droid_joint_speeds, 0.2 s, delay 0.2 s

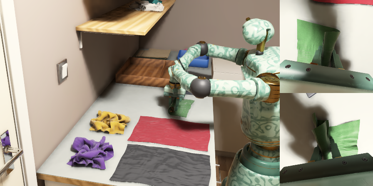R joints 110 22 -99 96 123 -98 23, 526 -63 17, 2 0 -100, -99 16 -2, 23. L joints 108 21 -96 91 124 -102 3, 541 66 17, 0 0 -100, 99 -15 0, 24. Torso joints 194. Base. Camera 466 1579 740, 16 -91 -39, -98 -19 3

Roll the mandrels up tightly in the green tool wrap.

[0.00, 0.00, 0.00, -0.01, 0.00, 0.00, -0.01, 0.80, 0.00, 0.00, 0.00, 0.00, 0.00, 0.00, 0.00, 0.80, 0.000, 0.000, 0.000, 0.00]
